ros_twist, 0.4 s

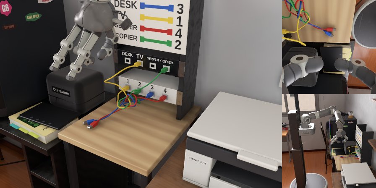R 490 -216 248, 7 20 -98, -100 3 -6, 18, tips 0 -22 158, 30 125 157, 0 19 160, -30 124 157. Camera -58 -725 495, 76 49 -44, 54 -84 0

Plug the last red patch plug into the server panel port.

twist: {linear: {x: -0.040, y: 0.029, z: -0.101}, angular: {x: -0.36, y: 0.07, z: 1.52}}
gripper: {position: 0.017}
thumb: {thumb_x: 0.000, thumb_y: 0.000, thumb_z: 0.000}
index: {index_x: 0.000, index_y: 0.000, index_z: 0.000}
middle: {middle_x: 0.000, middle_y: 0.000, middle_z: 0.000}
ring: {ring_x: 0.000, ring_y: 0.000, ring_z: 0.000}
